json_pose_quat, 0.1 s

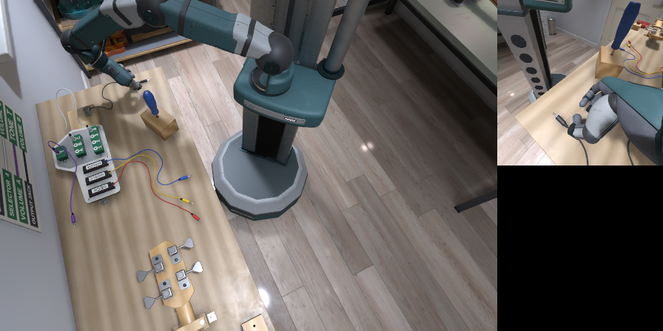R 129 -507 842, -51 7 -86, 48 85 -21, 10, tips 17 29 107, 17 65 108, 6 44 74. Base. Camera 697 145 1712, -41 -13 -90, -36 93 3
{"arm": {"position": [0.129, -0.507, 0.842], "rotation": [0.265, -0.268, -0.926, 0.037], "gripper": 0.010, "thumb": [0.017, 0.029, 0.107], "index": [0.017, 0.065, 0.108], "middle": [0.006, 0.044, 0.074]}, "base": [0.000, 0.000, 0.000]}

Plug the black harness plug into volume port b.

{"arm": {"position": [0.111, -0.505, 0.829], "rotation": [0.274, -0.246, -0.929, -0.027], "index": [0.018, 0.065, 0.107]}}
